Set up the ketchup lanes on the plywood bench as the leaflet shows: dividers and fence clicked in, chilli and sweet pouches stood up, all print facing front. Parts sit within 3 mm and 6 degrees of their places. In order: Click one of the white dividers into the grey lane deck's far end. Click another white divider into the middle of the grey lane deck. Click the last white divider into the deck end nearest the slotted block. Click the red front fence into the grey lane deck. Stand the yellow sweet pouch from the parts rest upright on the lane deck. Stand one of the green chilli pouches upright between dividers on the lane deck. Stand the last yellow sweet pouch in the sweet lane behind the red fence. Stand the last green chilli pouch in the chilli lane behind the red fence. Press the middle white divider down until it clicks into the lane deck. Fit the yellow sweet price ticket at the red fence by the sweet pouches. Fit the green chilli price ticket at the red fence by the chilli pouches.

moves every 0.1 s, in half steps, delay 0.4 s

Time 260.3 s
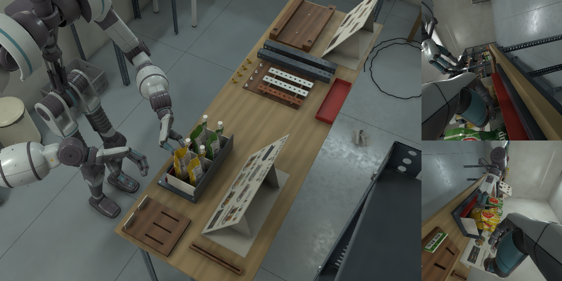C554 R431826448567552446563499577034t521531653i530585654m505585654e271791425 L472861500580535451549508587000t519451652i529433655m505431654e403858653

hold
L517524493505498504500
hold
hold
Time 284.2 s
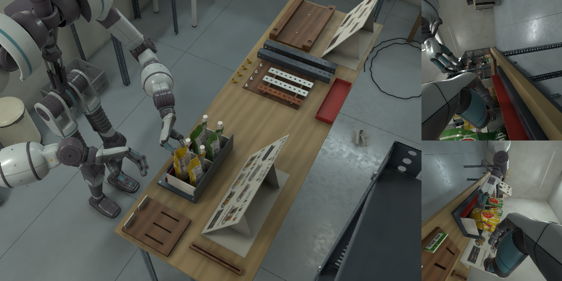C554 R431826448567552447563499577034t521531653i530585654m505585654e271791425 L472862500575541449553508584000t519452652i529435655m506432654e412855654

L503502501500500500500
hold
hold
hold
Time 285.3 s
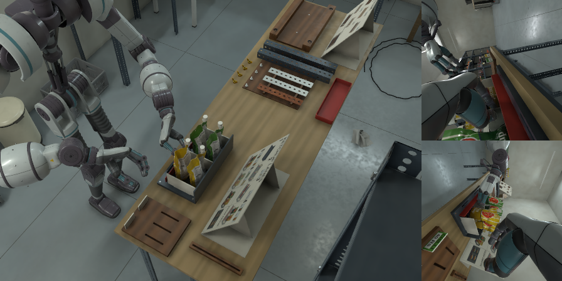C554 R431826448567552447563499577034t521531653i530585654m505585654e271791425 L472861500577538449553508585000t520452652i529435655m507432654e410856655

L513518495506500506500
L515520494507500508500
L517522493
L518524492504500507500
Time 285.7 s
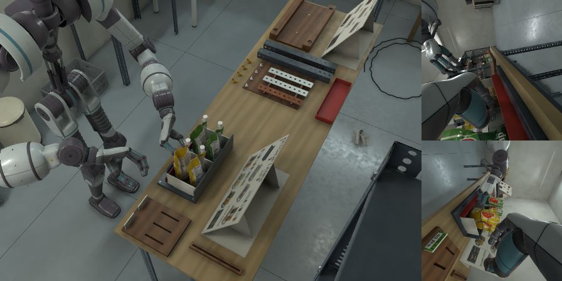C554 R431826448567552446563499577034t521531653i530585654m505585654e271791425 L472862500576539449553508585000t519452652i530435655m505432654e410855654

L519526494504500507500
L521526493506500506500
hold
hold
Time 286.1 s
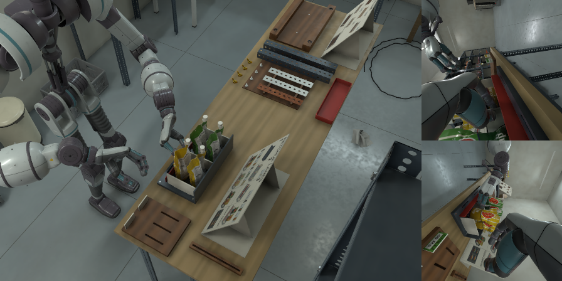C554 R431826448567552446563499577034t521531653i530585654m505585654e271791425 L472862499575543449553508585000t518451652i529435655m505431654e412855653

hold
hold
L516522496502498499500
L511518498500498496500
L506514499497500495500
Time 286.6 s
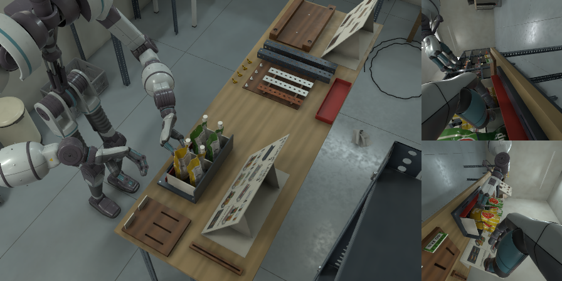C554 R430826448567552446563499577034t521531653i530585654m505585654e271791425 L472862499574545450553508585000t518451652i529434655m505431654e414854653

L503508501498500497500
L501506502500500496500e489504502
L500502500e490504499
L500500500
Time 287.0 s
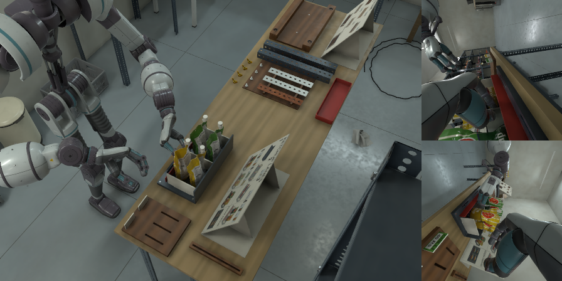C554 R431826448567552447563499577034t521531653i530585654m505585654e271791425 L472862500575542450552508585000t518451652i529434655m505431654e412855653

L498500501500500500500
hold
hold
hold
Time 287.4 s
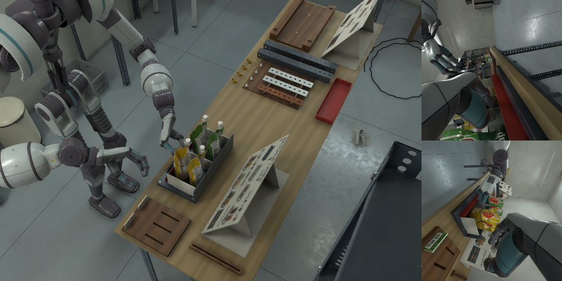C554 R431826448567552447563499577034t521531653i530585654m505585654e271791425 L472862500576540449553508585000t518451652i530434655m505431654e410856654

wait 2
L500502500t507466484i499526488m501513494
L500502500498500501500t506468486i499524489m501512495
Lt506470487i499523490m501511495
Lt506471488i499522490
Lt506471488i499521490
Lt505472488m501510495
L501506502t504472488i494519491
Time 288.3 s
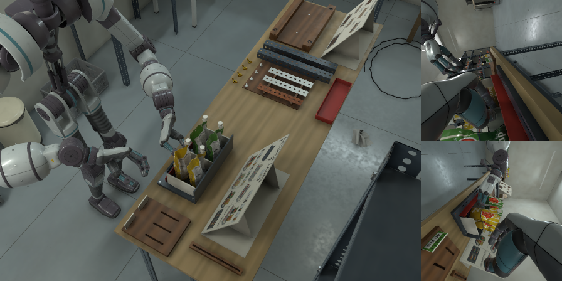C554 R431826448567552447563499577034t521531653i530585654m505585654e271791425 L472862500576540449553508585000t519452652i529434655m505431654e410855654

Lt503472489
hold
L502502499
Lt507475490i500518492m501509496
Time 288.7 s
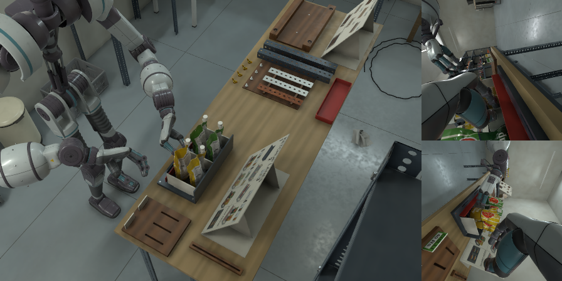C554 R431826448567552447563499577034t521531653i530585654m505585654e271791425 L472861500576539448553509584000t520453653i537436655m505432654e410855654

L500502500t507478492i500516494m501508497
Lt506480493i500515494m501507497
L497504499t506481494i499514495
Lt506482494i500513495m500506497
Lt506483494i499512495
L500504500
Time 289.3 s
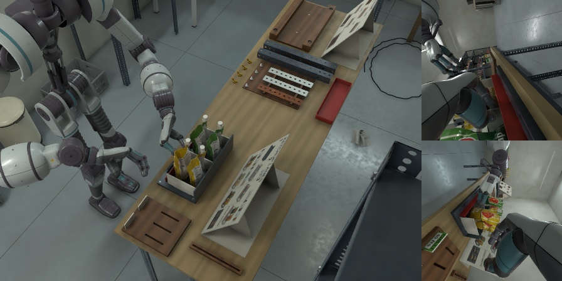C554 R431826448567552447563499577034t521531653i530585654m505585654e271791425 L472862500576540448553509585000t518452652i530434655m506431655e410855655

Lt506484494i499511495m501505497
Lt506484495
Li500511496
Lm500505498
Lt506486496i499510496
Lt505488497i499509497m500504499
Lt505490497i499507497
L500502500t505491498i500506498m501503499
hold
Lt505492498i500506498
Lm500502499
Lt505493498i500505498
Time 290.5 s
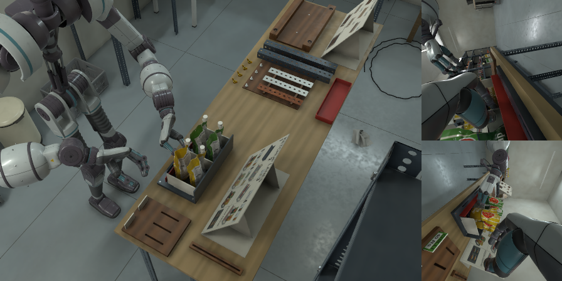C554 R431826448567552447563499577034t521531653i530585654m505585654e271791425 L472862500576539449553509585001t518454653i530434655m506431655e410855655

hold
Lt504495499i500504499m500502499
Lt501498500i500501500m500501500
Lt499500500i499500500m500499500
Lt500501500i500499500
Lm500499500
Lt501501500i500499500m500499500
Lt501503500i500497500m500497500
Lt501507500i500492500m500494500
Lt502505500
Lt502502500i500494500
Lt502499500i500498499
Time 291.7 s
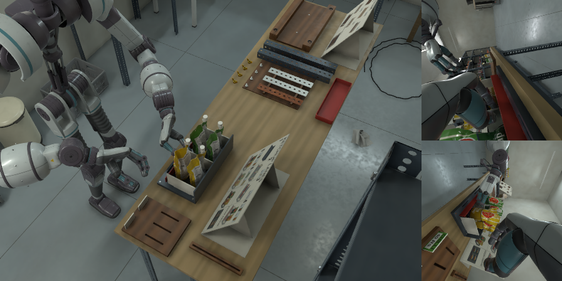C554 R431826448567552447563499577034t521531653i530585654m505585654e271791425 L472862500576540449553509585004t518456653i530432655m506430655e410855655

hold
Lt501499500m500500499
L495496503
L491490508
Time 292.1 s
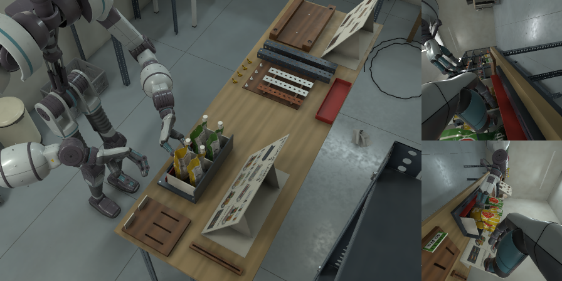C554 R431826448567552447563499577034t521531653i530585654m505585654e271791425 L472862500576540449553509585016t519461653i530425655m506425655e410855655

L485488511
L482488513
L475488517
L471484521
